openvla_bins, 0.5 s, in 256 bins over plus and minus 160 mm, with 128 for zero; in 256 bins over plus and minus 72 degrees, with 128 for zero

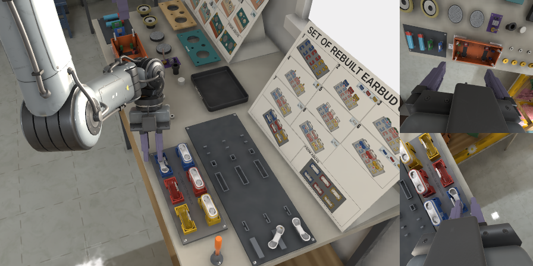R -117 56 953, 4 95 32, -100 5 -4, 23. L -241 -382 1141, 0 66 75, 36 70 -61, 94. Base. Camera 1552, 0 -66 -75

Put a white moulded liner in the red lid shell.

133 123 112 135 121 124 70 128 128 128 128 128 128 255 128 128 128
